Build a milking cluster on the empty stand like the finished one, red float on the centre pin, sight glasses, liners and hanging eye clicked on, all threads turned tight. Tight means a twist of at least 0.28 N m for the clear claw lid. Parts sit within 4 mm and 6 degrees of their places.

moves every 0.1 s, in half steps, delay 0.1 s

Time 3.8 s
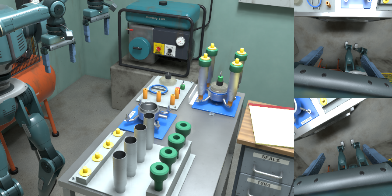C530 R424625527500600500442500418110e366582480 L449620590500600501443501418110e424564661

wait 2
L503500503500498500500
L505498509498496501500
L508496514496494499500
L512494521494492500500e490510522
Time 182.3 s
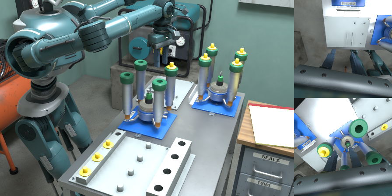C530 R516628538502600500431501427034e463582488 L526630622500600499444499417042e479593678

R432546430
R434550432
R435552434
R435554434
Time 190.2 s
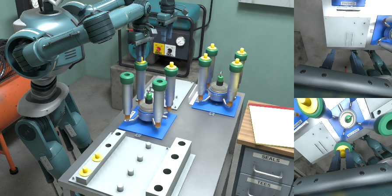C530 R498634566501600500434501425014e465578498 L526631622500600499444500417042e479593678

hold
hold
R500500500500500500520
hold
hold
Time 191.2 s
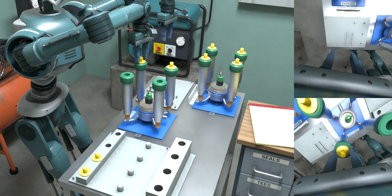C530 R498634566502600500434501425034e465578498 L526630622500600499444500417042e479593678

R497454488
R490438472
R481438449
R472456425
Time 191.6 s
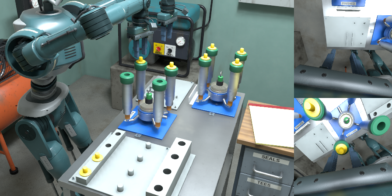C530 R497626563502600500434501425034e463574496 L526631622500600499444500417042e479592678

R464482406
R462504399e449508411
R462522399
R461532401
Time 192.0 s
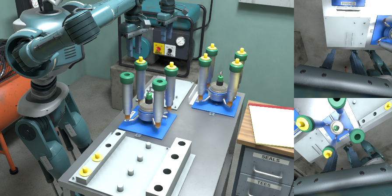C530 R490621545502600500434501425034e454574480 L526631622500600499444500417042e479593678

R463542402
R464546406
R465550408e436542431
R466554410e430542437
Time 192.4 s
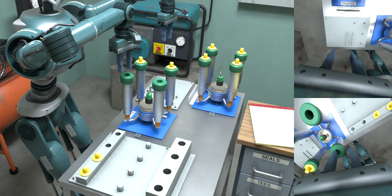C530 R483629525502600500434501425034e442581462 L526630622500600499444499417042e479593678

R466558410e428546444
R467558414
R467560416
R468566418
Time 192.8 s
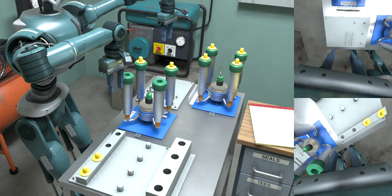C530 R476640506502600500434501425034e426591449 L526630622500600499444499417042e479593678

R470568419
R471570421
R471574423
R473578427
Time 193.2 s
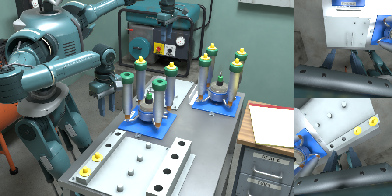C530 R469655489501600500434501425034e409603442 L526630622500600499444499417042e479593678

R475582434
R479584443
R483576457
R490558474
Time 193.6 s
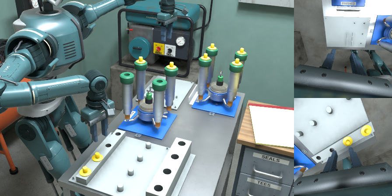C530 R464672475501600500434501425034e396611441 L526630622500600499444500417042e479593678

R497534490
R499514498
hold
R500500500500502500500
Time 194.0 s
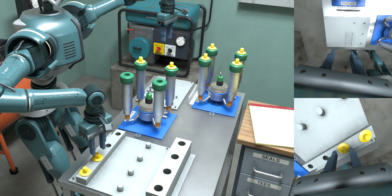C530 R462680472501600500434500425034e394612441 L526631622500600499444500417042e479593678

hold
hold
R499514502
R497528505501502502500
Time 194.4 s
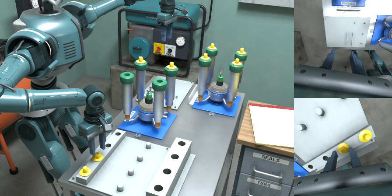C530 R462680472501600500433500426034e394612441 L526630622500600499444500417042e479593678

R497534503
R498532501
R498520501
hold
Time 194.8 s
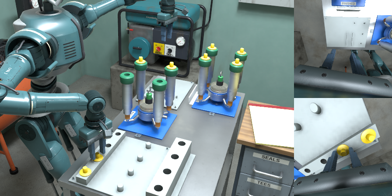C530 R462687472500600500432500426034e396613441 L526631622500600499444500417042e479593678

hold
hold
R500500500500500500466
hold
hold
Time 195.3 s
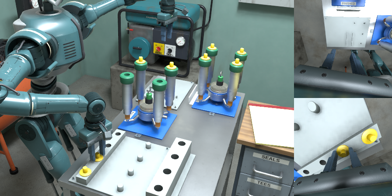C530 R462688472500600500432500426029e396613441 L526630622500600499444500417042e479593678

hold
hold
hold
R500492500
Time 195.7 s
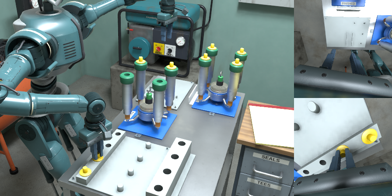C530 R462688472500600500432500426014e396613441 L526630622500600499444500417042e479593678

R502476499
R502450499
R502424501
R511406509
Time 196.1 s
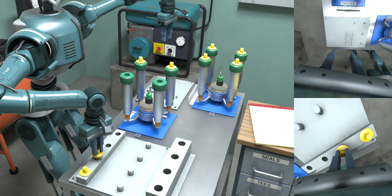C530 R462680472500600500432500426014e395612441 L526631622500600499444500417042e479593678

R523402521e527476500
R537406533e551464502
R547412540
R553420547
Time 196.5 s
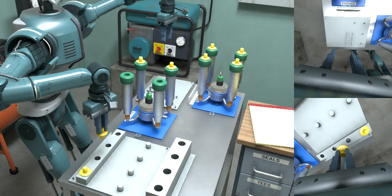C530 R466663476500600500432500426014e399608441 L526630622500600499444500417042e479592678

R559426552
R562432557
R565436558
R567440560
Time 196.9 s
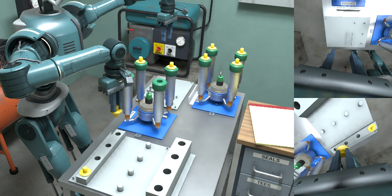C530 R480645488500600500432500426014e416599444 L526630622500600499444500417042e479592678

R568444562e579452544
R570446563e580454552
R573450564e575458557
R573454566
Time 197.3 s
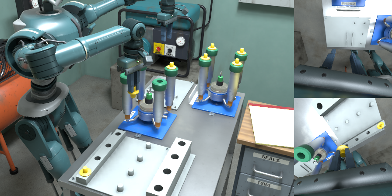C530 R494633501500600500432500426014e434589453 L526631622500600499444500417042e479592678

R576458568
R573464566499502498500
R570474563
R556488550
